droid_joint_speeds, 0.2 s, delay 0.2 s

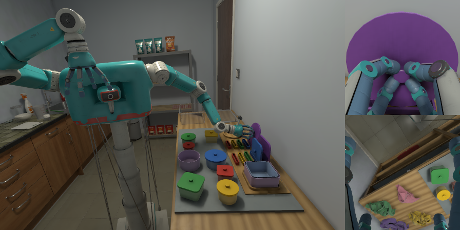R joints 102 24 -51 91 105 -112 3, 355 0 1386, 0 0 -100, 0 100 0, 126, tips 0 -73 123, 72 0 123, 0 72 123, -72 0 123. L joints -35 56 -12 74 -41 -57 -82, 77 830 954, 19 95 -23, 72 2 69, 12, tips 0 12 122, 13 0 122, 0 -14 122, -13 0 122. Torso joints 663. Base. Camera 1001 215 1485, -93 11 -34, 15 99 -9

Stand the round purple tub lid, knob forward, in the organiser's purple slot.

[0.00, 0.00, 0.00, 0.00, 0.00, 0.00, 0.00, 0.00, 0.000, 0.000, 0.000, 0.000, 0.000, 0.000, 0.000, 0.000, 0.000, 0.000, 0.000, 0.000, 0.06, -0.03, -0.02, -0.09, -0.03, 0.04, 0.02, 1.00, 0.000, 0.000, 0.000, 0.000, 0.000, 0.000, 0.000, 0.000, 0.000, 0.000, 0.000, 0.000, 0.000, 0.000, 0.000, 0.00]
